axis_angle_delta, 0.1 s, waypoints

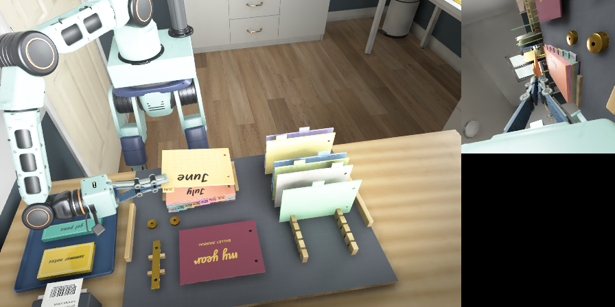R 477 30 111, -22 97 -11, -1 -12 -99, 3. Base. Camera 1020 153 745, -69 8 -72, 16 99 -5

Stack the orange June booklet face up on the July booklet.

position: 0.0 0.0 -0.3; rotation: 0.76 -0.27 -0.59 0.8; gripper: 0.0
base: 0.0 0.0 0.0
